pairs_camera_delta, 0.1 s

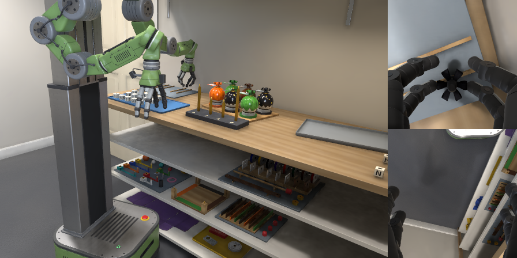R -156 -72 1186, -4 94 33, 36 -29 89, 126, tips 18 -74 147, 18 74 147, -18 74 147, -18 -74 147. L -54 -306 2159, -13 87 48, 87 -13 47, 34, tips 18 26 146, 18 -24 146, -18 -28 146, -18 27 146. Base. Camera 478, 4 -94 -33

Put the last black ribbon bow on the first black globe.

R: position x=+0 y=+1 z=-1 rotation rx=+0.1 ry=+0.0 rz=+0.0 | L: position x=+24 y=-6 z=-51 rotation rx=-1.3 ry=+7.1 rz=+2.4 grip=-1 thumb thumb_x=+0 thumb_y=+0 thumb_z=+0 index index_x=+0 index_y=+0 index_z=+0 middle middle_x=+0 middle_y=+4 middle_z=+0 ring ring_x=+0 ring_y=-3 ring_z=-1 | base forward=+0 left=+0 turn_left=+0.0
